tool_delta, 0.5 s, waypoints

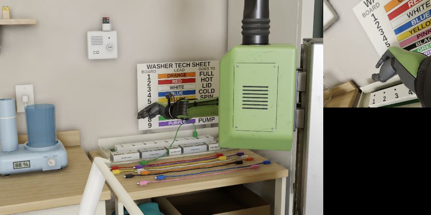R -95 378 1826, -92 38 7, 0 -18 98, 12, tips 15 28 125, 15 66 125, 7 43 74, -10 40 65. Base. Camera 542, 0 19 98, 100 1 0

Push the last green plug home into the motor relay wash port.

R445489523500500500499t500500500i500500500m500500500r500500500 B500500500
